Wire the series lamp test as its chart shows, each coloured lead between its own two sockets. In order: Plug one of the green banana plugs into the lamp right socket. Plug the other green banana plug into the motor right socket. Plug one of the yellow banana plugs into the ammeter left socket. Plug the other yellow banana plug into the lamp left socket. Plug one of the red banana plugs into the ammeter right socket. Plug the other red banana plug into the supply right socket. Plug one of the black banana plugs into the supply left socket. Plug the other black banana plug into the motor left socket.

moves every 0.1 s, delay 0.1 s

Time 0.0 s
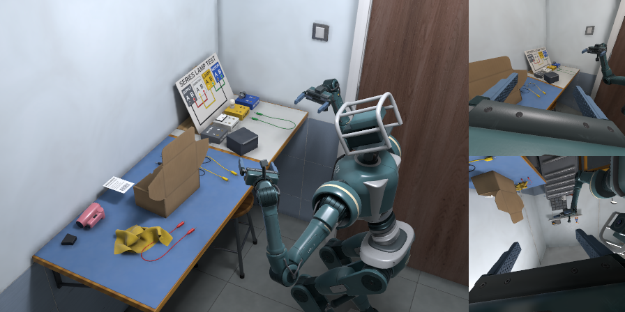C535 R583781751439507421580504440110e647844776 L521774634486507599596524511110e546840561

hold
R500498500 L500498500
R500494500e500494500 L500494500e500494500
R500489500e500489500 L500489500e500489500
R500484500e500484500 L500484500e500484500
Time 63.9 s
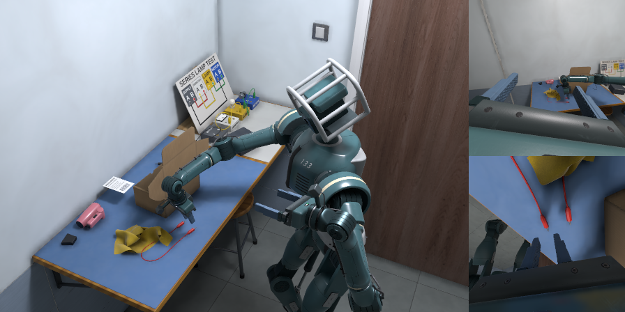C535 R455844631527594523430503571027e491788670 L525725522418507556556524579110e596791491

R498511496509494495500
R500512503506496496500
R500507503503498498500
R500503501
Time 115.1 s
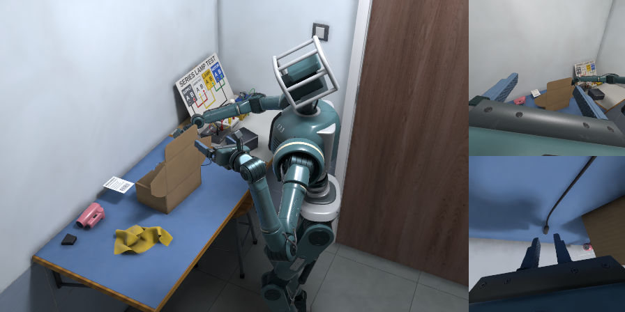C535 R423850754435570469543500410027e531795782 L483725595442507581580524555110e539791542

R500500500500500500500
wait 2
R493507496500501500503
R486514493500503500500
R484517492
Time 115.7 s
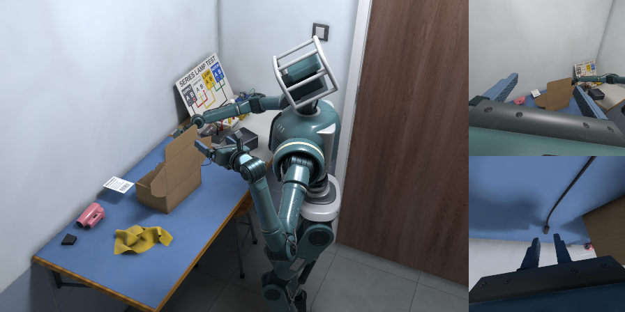C535 R421852753435569470542500409030e528797779 L483725595442507581580524555110e540791542

R486515494
R490511495
R493507497
R496504499
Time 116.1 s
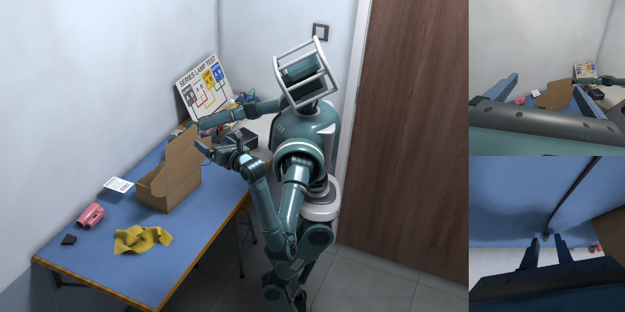C535 R415858750434570471541500409030e523799773 L483725595442507581580524555110e539791542

R497502499
hold
hold
R500500501500500500469
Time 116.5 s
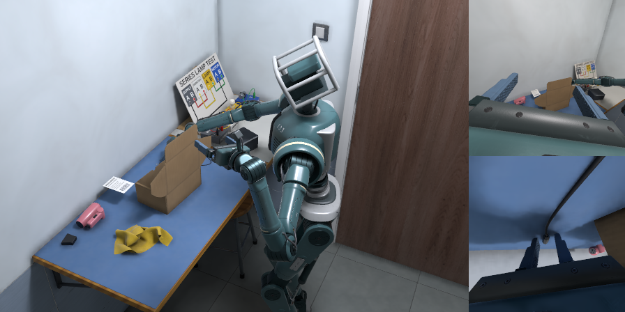C535 R414858750434569471540500409030e522799772 L483725595442507581580524555110e539791542

hold
R501500500
hold
hold
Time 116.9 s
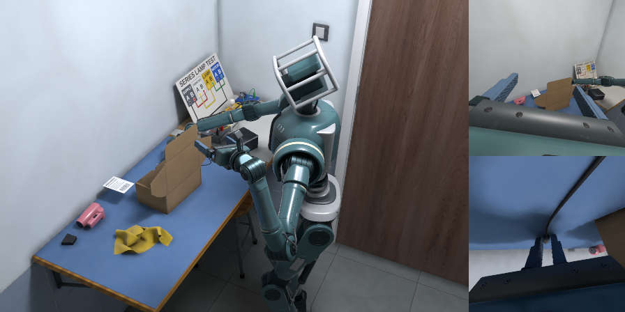C535 R415858750434569471540500409011e523799772 L483725595442507581580524555110e539791542

hold
hold
hold
R500495500
R500488500501499500500
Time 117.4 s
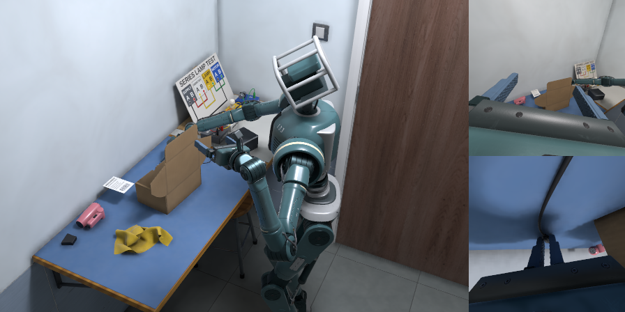C535 R415857750434570471541500409011e523799773 L483725595442507581580524555110e539791542

R500478501503498499500
R501472501505496498500
R503464504508493498500e499477514
R507459508511491497500e501473516
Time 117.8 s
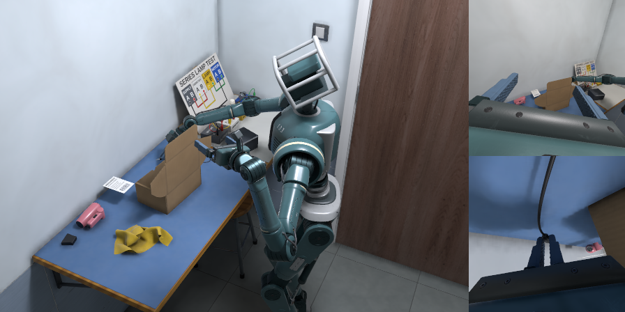C535 R415846750437573472546506411011e523793777 L483725595442507581580524555110e540791542

R514456517512491496500e506472519
R521458524512491496500e511475521
R526463531512490496500e518475523
R530469536511490496500
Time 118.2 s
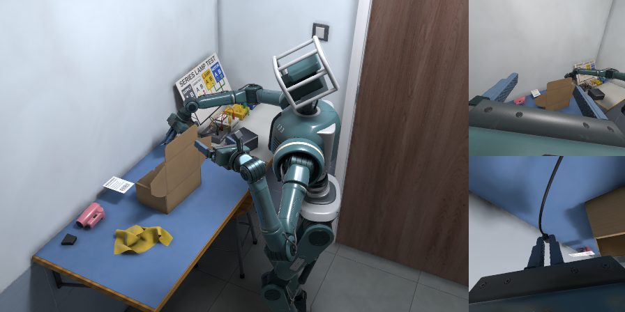C535 R423828760445580478558518421011e527781786 L483725595442507581580524555110e539791542

R532475540512490496500
R534480541512490496500
R535483542512490496500
R536486543512490496500
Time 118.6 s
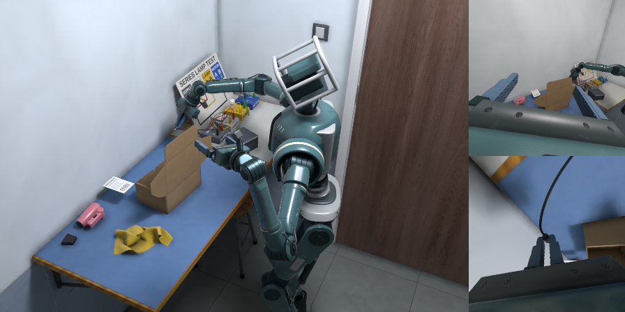C535 R438819778452586486570528434011e539775794 L483725595442507581580524555110e539791542

R536488544512490496500
R536490545512490496500
R536491545512491496500
R536492545512491496500
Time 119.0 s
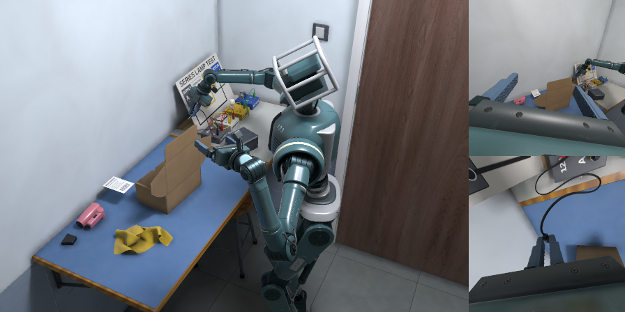C535 R455814799459591497581535453011e551770800 L483725595442507581580524555110e539791542

R536493545512490496500
R536494545512490496500
R537494545512491496500
R537495545512491496500
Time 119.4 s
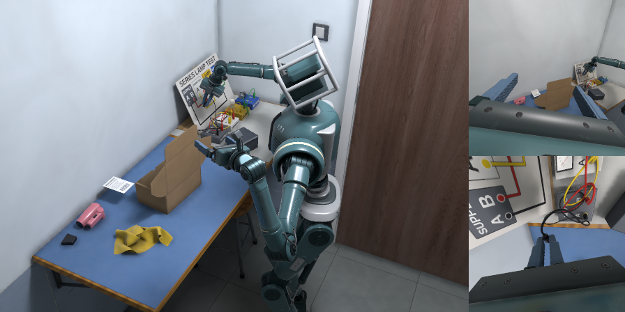C535 R469812816463593506588537469011e563766802 L483725595442507581580524555110e539791542

R537495545512490496500
R536496545512490496500
R536496546512491496500
R536497546513491496500
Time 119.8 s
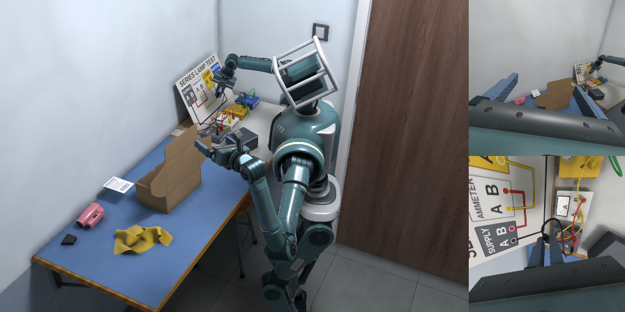C535 R484810835466593517593536489011e574763803 L483725595442507581580524555110e539791542

R536498546513490496500
R536500545512490497500
R536501545512490497500
R536503545512490496500e517496498
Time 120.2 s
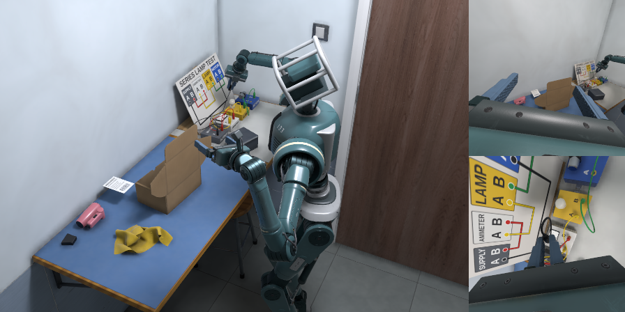C535 R502810857468589531595530511011e583759802 L483725595442507581580524555110e539791542

R536506544512491496500e514498498
R535509544513491497500
R534516543513490496500
R532523541512490496500
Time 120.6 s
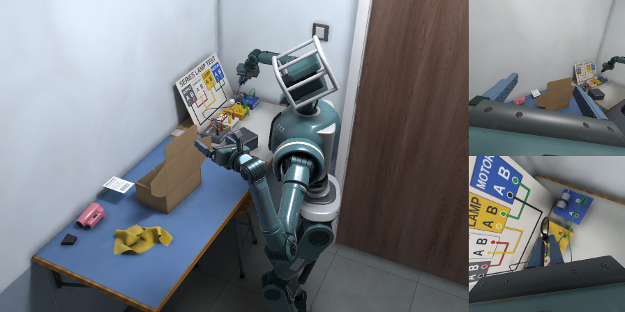C535 R516815876467585542593522529011e588758801 L483725595442507581580524555110e539791542

R527532535512490496500
R521538527512490497500
R513539517513490496500
R507536510513491496500
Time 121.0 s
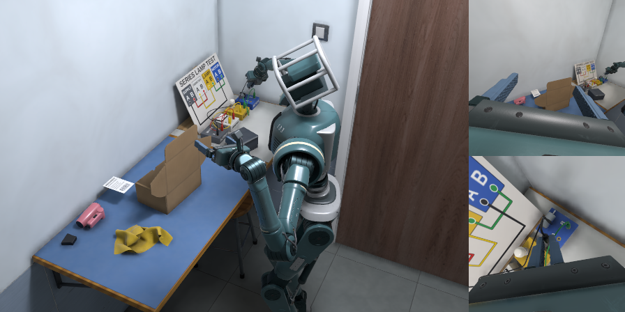C535 R524831886465578552589510545011e586760802 L483725595442507581580524555110e539791542

R502530504511492497500
R500523502509492497500
R500515501506494498500
R499509500504497499500
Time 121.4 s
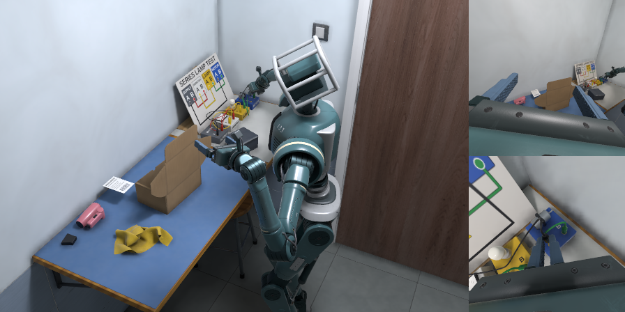C535 R524839887462573557584501554011e583762802 L483725595442507581580524555110e539791542

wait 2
R500499500500500500500
hold
R500500500
hold
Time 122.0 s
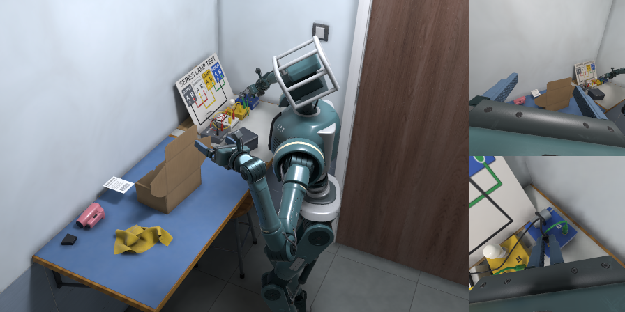C535 R524840887462572558584500555011e582762802 L483725595442507581580524555110e539791542

hold
R502503499
R503505498
R502506498
R500506499
R500506500
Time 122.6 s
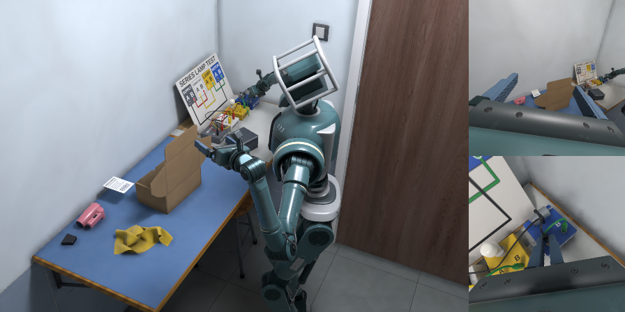C535 R525842886462572558584500555011e582762802 L483725595442507581580524555110e539791542

R500506500
R500508500
R500510500
R500514499498500499500
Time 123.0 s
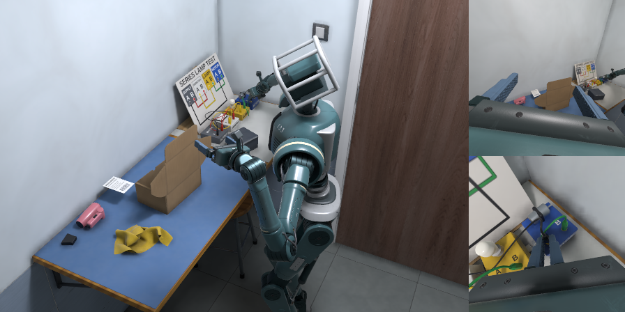C535 R525845887462571559584500555011e580764803 L483725595442507581580524555110e539791542

R501518498497500497500
R501519498496500496500
R501521497495500496500
R501521497495499496500
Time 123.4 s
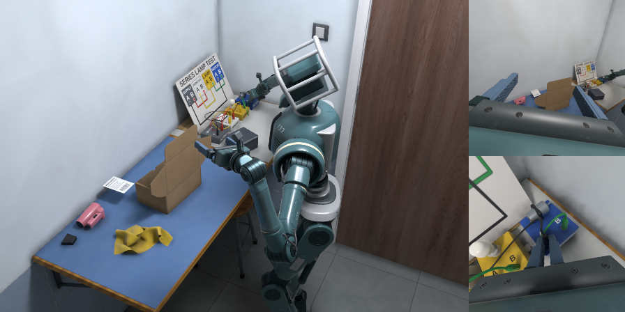C535 R525847887462572558584501554011e577766803 L484725594442507581580524556110e540791542

R501515497
R501507498498500498500
R500499499501500499500
R500497499501500500500
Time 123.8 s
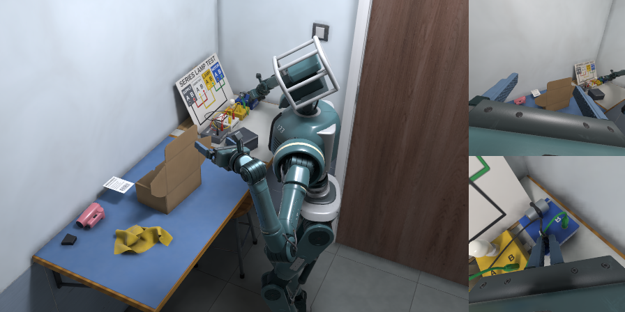C535 R525848887462572558584501555011e579765803 L483725595442507581580524555110e539791542

R500496499
hold
hold
R500496500501500500517
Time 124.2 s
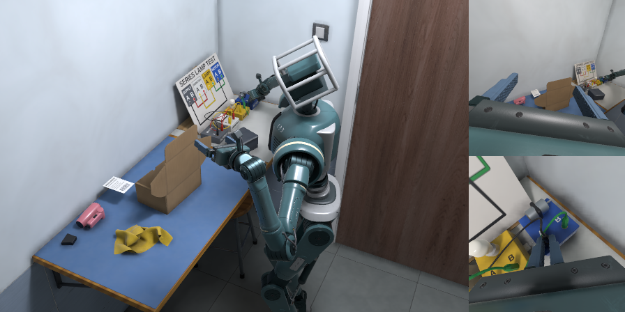C535 R525848887462572558584500555011e579765803 L483725596442508581580524555110e539791542

hold
hold
hold
R500500499
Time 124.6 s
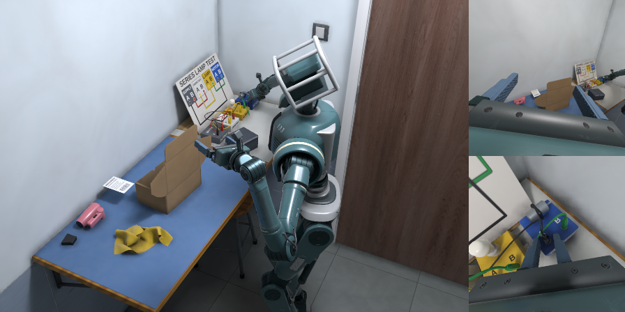C535 R525846887462572559584500554028e579764803 L483725595442507581580524555110e539791542

R502497496
R505492492
R508485488
R511478484e530482494
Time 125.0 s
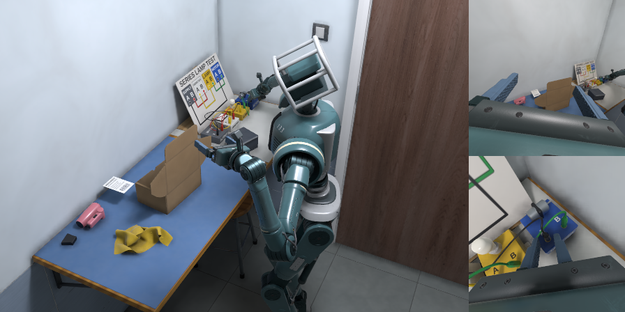C535 R527843884462572559584500555028e584761802 L483725595442507581580524555110e540791542

R513471482e535481491
R516466482e536479488
R519465483e535479486
R522466483e534478483
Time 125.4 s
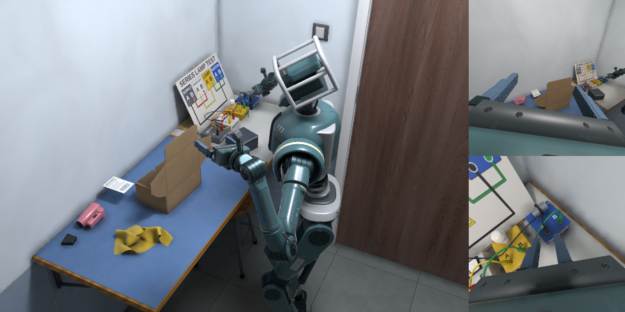C535 R533831877462571559584500554028e599752797 L483725595442507581580524555110e539791542

R525467484e532480482
R527469484
R528471485
R530472485
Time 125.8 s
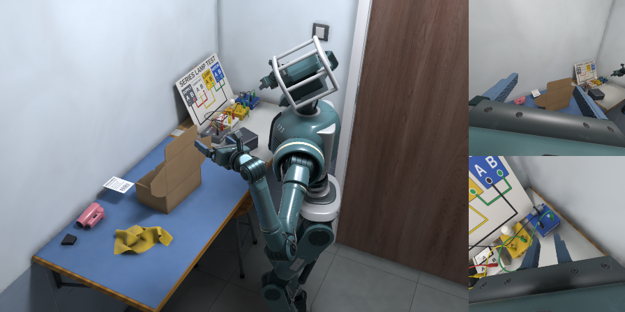C535 R544817870462572559584500554028e613743789 L483725595442507581580524555110e539791542

R531473486
R531474487
R526479490
R519485492
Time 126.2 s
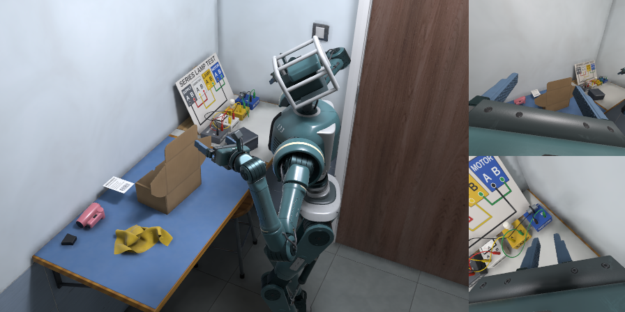C535 R557806864462571559584499555028e623736778 L483725595442507581580524555110e539791542

R510493496499500500500
hold
hold
hold
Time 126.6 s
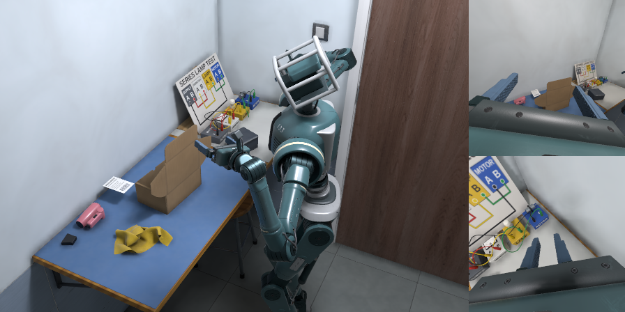C535 R561803863462572558584500555028e625736776 L483725595442507581580524555110e539791542

hold
hold
hold
hold
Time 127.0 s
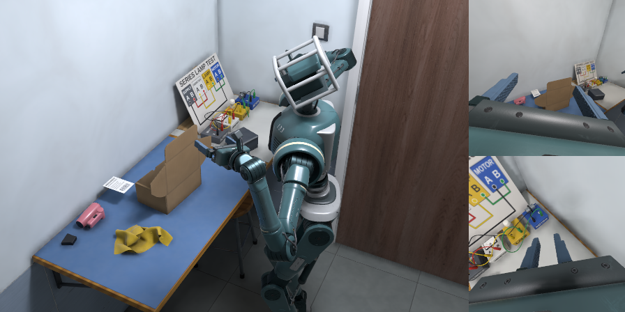C535 R560803863462572558584500555028e625736776 L483725595442507581580524555110e539791542

hold
hold
hold
hold
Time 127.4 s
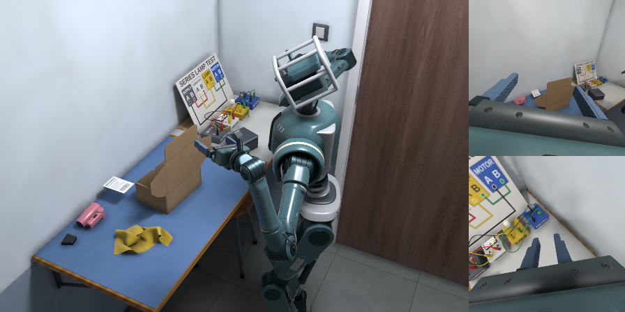C535 R560803863462572558584500555028e625736776 L483725595442507581580524555110e539791542

done
